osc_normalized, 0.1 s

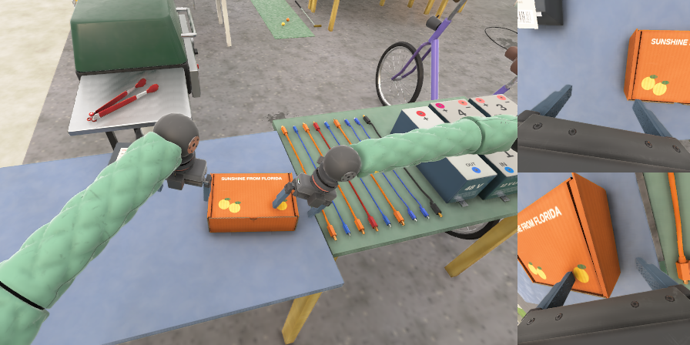R 675 -146 62, 23 36 -90, -47 -77 -43, 110. L 826 112 156, 14 2 -99, -67 -74 -11, 110. Base. Camera 351 241 759, 53 -41 -75, -57 -82 5

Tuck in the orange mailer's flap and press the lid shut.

[0.000, -0.002, 0.093, -0.015, 0.014, -0.002, -1.00, 0.052, 0.039, -0.002, 0.017, -0.061, -0.092, -1.00, -0.001, 0.000, 0.001]
